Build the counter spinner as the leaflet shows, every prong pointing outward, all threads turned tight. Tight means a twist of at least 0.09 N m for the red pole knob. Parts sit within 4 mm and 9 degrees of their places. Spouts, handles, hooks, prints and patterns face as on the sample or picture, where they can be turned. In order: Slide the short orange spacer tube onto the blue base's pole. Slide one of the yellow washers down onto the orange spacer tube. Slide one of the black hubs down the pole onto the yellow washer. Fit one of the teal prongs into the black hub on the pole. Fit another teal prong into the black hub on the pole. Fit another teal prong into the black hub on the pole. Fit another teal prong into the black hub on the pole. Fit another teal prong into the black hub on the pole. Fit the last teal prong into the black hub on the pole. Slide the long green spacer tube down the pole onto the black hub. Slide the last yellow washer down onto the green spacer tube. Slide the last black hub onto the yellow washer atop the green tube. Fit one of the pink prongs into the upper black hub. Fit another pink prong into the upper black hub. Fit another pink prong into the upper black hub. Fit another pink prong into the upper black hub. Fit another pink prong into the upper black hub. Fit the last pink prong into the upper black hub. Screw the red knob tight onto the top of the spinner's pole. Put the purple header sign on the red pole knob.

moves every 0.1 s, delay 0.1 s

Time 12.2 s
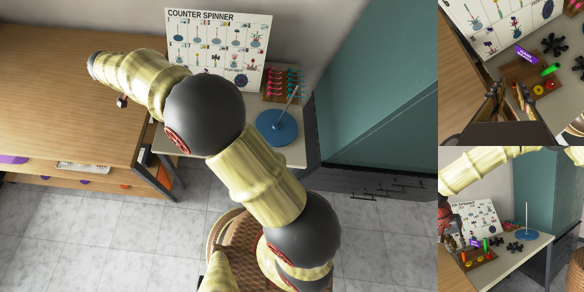C565 R444658377529588537578500438027e496555287

R501497499
hold
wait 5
R502497498
R504497499
R507496499
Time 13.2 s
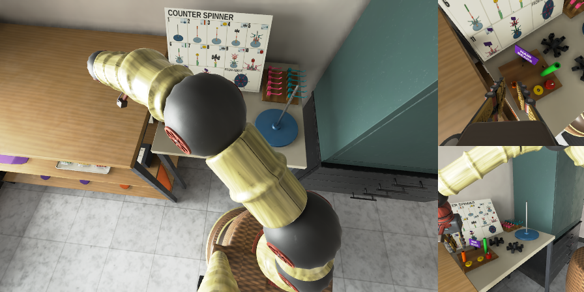C565 R445658377529588537578500438027e496554286

R508496499501501499500
R507496499
R504497499
R502498499
hold
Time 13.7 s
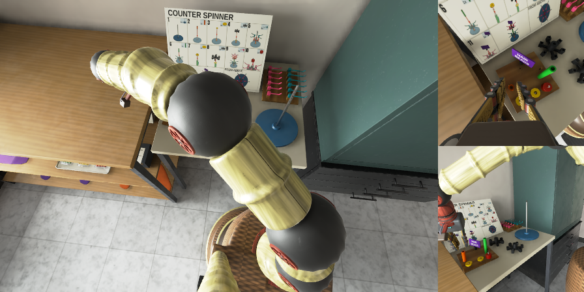C565 R448657377530588537578500437027e498553286

hold
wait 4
R501499499
R501501499
R501507499
R501514499
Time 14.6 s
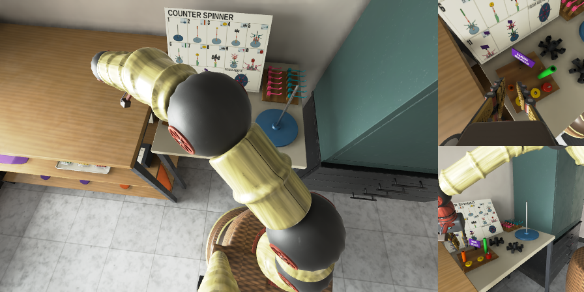C565 R448658377530588537578500437027e498553286

R501520499
R501522499
R501519499
R500514499
R500507499
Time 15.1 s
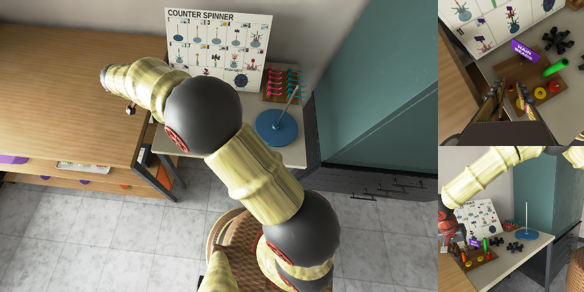C565 R448669377531588537578499437027e495557288

R501503498
hold
hold
hold
R500498499499500500472
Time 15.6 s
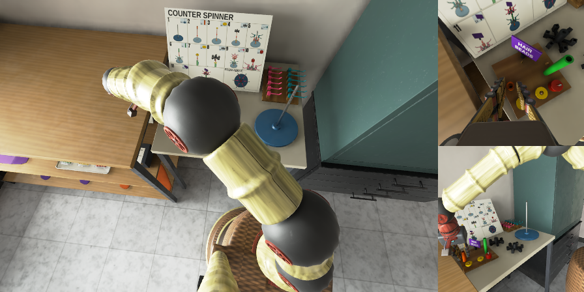C565 R448671377531588537578500437027e495558289

hold
hold
hold
hold
R501498499
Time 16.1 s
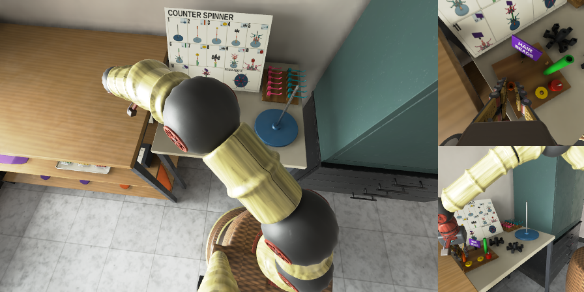C565 R448671377531588536578499437016e495559289

hold
hold
hold
hold
R501496499
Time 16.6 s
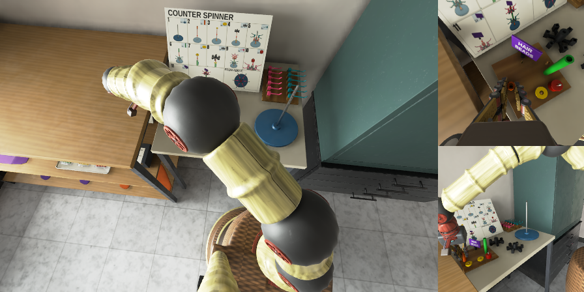C565 R448671377531588536578499437015e495559289

R501493499
R502486499
R504478498
R513470496
R524465495
